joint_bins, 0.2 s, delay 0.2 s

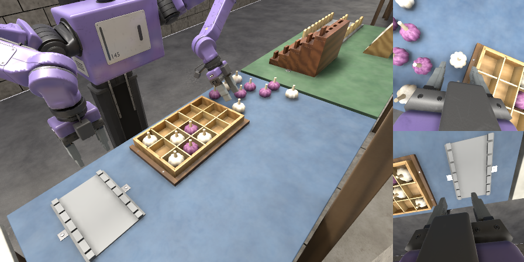R joints 156 58 21 113 -39 -87 56, 452 -340 173, 0 0 -100, 1 -100 0, 60. L joints 128 49 34 137 -110 -74 131, 455 221 73, 56 13 -82, 23 -97 0, 60. Torso joints 709. Base. Camera 933 -426 582, -55 51 -66, 71 70 -5

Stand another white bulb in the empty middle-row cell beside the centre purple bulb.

128 128 128 128 128 128 128 163 128 126 135 106 179 127 87 162 128 128 128 128
